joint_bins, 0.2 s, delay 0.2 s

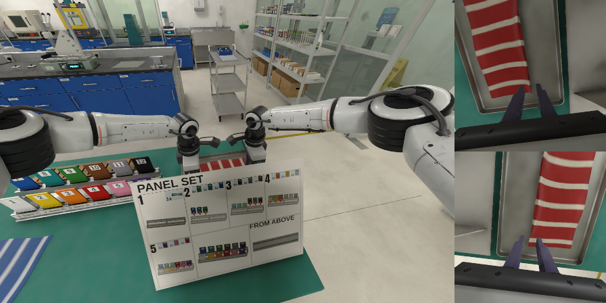R joints 96 16 -121 64 -71 65 -54, 577 -135 46, 2 1 -100, 99 12 3, 30. L joints 93 12 -116 67 -78 68 -31, 552 79 47, 3 1 -100, -99 -11 -3, 30. Torso joints 396. Base. Head -5 42. Camera 153 -7 552, 74 -7 -67, -9 -100 0

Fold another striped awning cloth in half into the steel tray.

128 128 128 128 128 128 128 60 128 128 128 128 128 128 128 60 128 128 128 128 128 128
